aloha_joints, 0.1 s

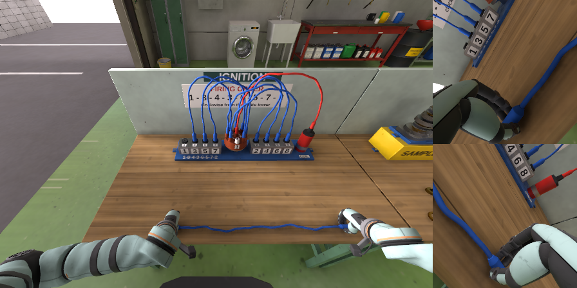R joints -5 91 -36 121 20 -45 88, 331 -448 14, 1 -20 -98, 100 0 0, 11, tips 12 26 104, 18 49 106, 3 50 106. L joints 28 42 -67 131 40 -124 117, 325 150 14, 0 20 -98, -100 -1 0, 12, tips 13 -27 104, 18 -51 106, 4 -52 105. Torso joints 261. Base. Head 0 38. Camera 133 -1 611, 71 0 -70, 0 -100 0
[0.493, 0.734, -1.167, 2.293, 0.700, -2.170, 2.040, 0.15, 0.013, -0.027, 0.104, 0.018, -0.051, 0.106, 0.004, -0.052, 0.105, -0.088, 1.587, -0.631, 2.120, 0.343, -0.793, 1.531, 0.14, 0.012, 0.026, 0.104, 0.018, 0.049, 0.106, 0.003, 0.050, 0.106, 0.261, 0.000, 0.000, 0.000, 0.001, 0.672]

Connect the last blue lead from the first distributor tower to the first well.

[0.499, 0.756, -1.155, 2.313, 0.695, -2.131, 2.037, 0.00, 0.015, -0.044, 0.099, 0.017, -0.040, 0.102, 0.004, -0.047, 0.103, -0.114, 1.600, -0.605, 2.127, 0.325, -0.771, 1.572, 0.00, 0.014, 0.044, 0.098, 0.016, 0.035, 0.101, 0.003, 0.045, 0.103, 0.261, 0.000, 0.000, 0.000, 0.001, 0.672]
